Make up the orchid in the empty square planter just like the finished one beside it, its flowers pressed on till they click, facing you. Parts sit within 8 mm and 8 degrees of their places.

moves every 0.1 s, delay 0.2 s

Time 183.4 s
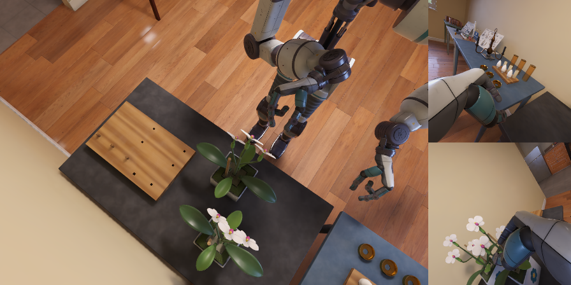C571 R550688328472531409404499529012t521535653i523581655m509554593e550742449 L639754284434562456445500583012t521465653i523419655m509446593e745688398

done
